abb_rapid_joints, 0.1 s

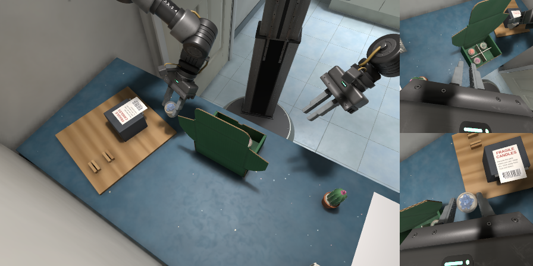R joints 92 29 -128 115 -76 -45 38, 520 -330 162, 49 -34 -81, -57 -82 0, 47. L joints 102 37 -119 118 -26 -15 -75, 539 92 294, 36 -57 -74, -85 -53 0, 16. Torso joints 923. Base. Camera 978 -73 857, -48 -17 -86, -26 97 -4
T_ROB_R: MoveAbsJ [91.6,28.8,-128.4,115.2,-76.4,-45.1,37.9], vmax, fine, tool0;
T_ROB_R: g_MoveTo 47.4;
T_ROB_L: MoveAbsJ [102.0,36.5,-118.8,118.0,-26.0,-14.9,-75.2], vmax, fine, tool0;
T_ROB_L: g_MoveTo 15.7;
Set_torso [922.8];
Set_base [0.0,0.0,0.0];

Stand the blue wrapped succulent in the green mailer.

T_ROB_R: MoveAbsJ [93.1,18.9,-133.1,118.9,-76.9,-44.9,46.6], vmax, fine, tool0;
T_ROB_R: g_MoveTo 46.1;
T_ROB_L: MoveAbsJ [102.1,36.7,-118.9,118.1,-26.0,-14.9,-75.3], vmax, fine, tool0;
